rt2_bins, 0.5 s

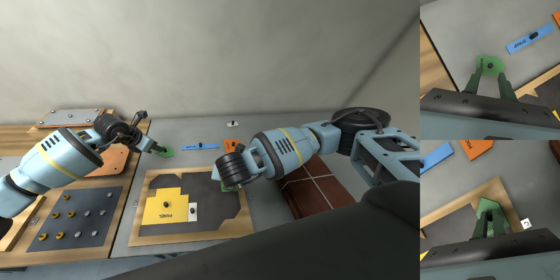R 413 -150 36, 34 -16 -93, -41 -91 1, 13. L 608 104 68, 31 -37 -87, -76 -65 0, 38. Base. Head -14 48. Camera 176 -19 541, 65 -16 -74, -24 -97 0

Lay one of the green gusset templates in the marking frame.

0 128 128 127 128 128 128 255 128 128 128 128 128 128 168 128 128 128 128 128
